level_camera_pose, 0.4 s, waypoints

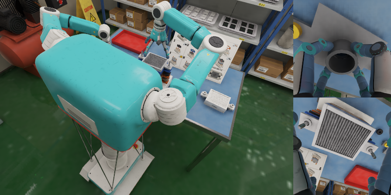R 91 569 772, 0 100 0, -67 0 74, 126, tips 0 -85 116, 84 0 116, 0 85 116, -84 0 116. L -223 795 942, 0 100 0, 69 0 73, 43, tips 0 27 122, 28 0 122, 0 -29 122, -28 0 122. Base. Camera 836, 5 79 61, 100 -6 0
R523642443500600500433500574126t500500500i500500500m500500500r500500500 L444699486500600500569500573043t500500500i500500500m500500500r500500500 B500500500

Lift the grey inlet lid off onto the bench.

L444700486500600500569500573028t500486494i478500490m500523490r522500490
